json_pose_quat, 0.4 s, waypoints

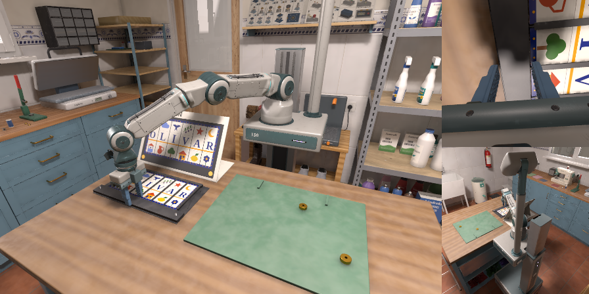R 695 -326 26, 0 0 -100, -100 2 0, 44. Base. Camera 1161 257 531, -80 -41 -43, -44 90 -3
{"arm": {"position": [0.695, -0.326, 0.026], "rotation": [0.000, -0.702, 0.713, -0.001], "gripper": 0.044}, "base": [0.000, 0.000, 0.000]}

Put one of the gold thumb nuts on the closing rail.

{"arm": {"position": [0.694, -0.318, 0.057], "rotation": [0.000, -0.711, 0.703, 0.000]}}
